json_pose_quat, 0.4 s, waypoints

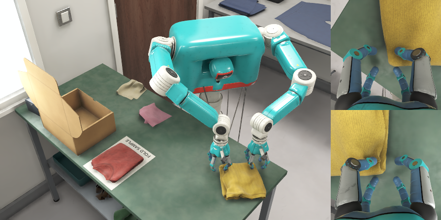R 509 -109 25, 11 -2 -99, -79 -60 -8, 50, tips 0 -32 123, 31 0 123, 0 32 123, -32 0 123. L 532 51 25, 11 -2 -99, 59 -80 8, 50, tips 0 31 123, 32 0 123, 0 -31 123, -32 0 123. Base. Camera 1539 -500 1257, -75 12 -64, 18 98 -3
{"right": {"position": [0.509, -0.109, 0.025], "rotation": [0.017, -0.894, 0.445, -0.052], "gripper": 0.050, "thumb": [0.000, -0.032, 0.123], "index": [0.031, 0.000, 0.123], "middle": [0.000, 0.032, 0.123], "ring": [-0.032, 0.000, 0.123]}, "left": {"position": [0.532, 0.051, 0.025], "rotation": [0.024, 0.948, 0.314, 0.049], "gripper": 0.050, "thumb": [0.000, 0.031, 0.123], "index": [0.032, 0.000, 0.123], "middle": [0.000, -0.031, 0.123], "ring": [-0.032, 0.000, 0.123]}, "base": [0.000, 0.000, 0.000]}

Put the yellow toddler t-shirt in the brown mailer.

{"right": {"position": [0.509, -0.109, 0.023], "index": [0.032, 0.000, 0.123]}, "left": {"position": [0.532, 0.052, 0.025], "thumb": [0.000, 0.032, 0.123], "middle": [0.000, -0.032, 0.123]}}
